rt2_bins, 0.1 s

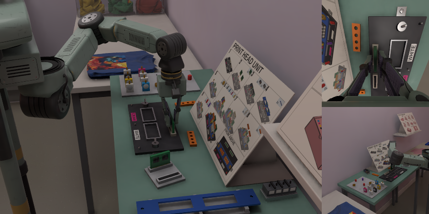R 596 -58 57, 1 1 -100, -97 24 -1, 15. Base. Camera 182 -994 644, 33 82 -47, 93 -38 -1

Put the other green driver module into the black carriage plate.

0 128 128 137 128 128 128 223 128 128 128
